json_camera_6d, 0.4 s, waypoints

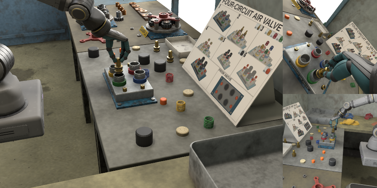R -76 -116 1090, 2 87 49, 91 -22 36, 8, tips 13 29 104, 20 50 106, 5 49 105. Base. Camera 562, -2 -87 -49
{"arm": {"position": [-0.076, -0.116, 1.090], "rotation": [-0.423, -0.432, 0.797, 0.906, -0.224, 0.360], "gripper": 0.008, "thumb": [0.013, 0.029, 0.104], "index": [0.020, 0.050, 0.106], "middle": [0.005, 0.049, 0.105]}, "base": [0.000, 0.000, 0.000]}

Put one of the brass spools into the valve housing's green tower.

{"arm": {"position": [-0.076, -0.112, 1.092], "rotation": [-0.423, -0.434, 0.796, 0.906, -0.225, 0.359], "gripper": 0.000, "thumb": [0.015, 0.042, 0.099], "index": [0.019, 0.042, 0.103], "middle": [0.005, 0.043, 0.103]}, "base": [0.000, 0.000, 0.000]}
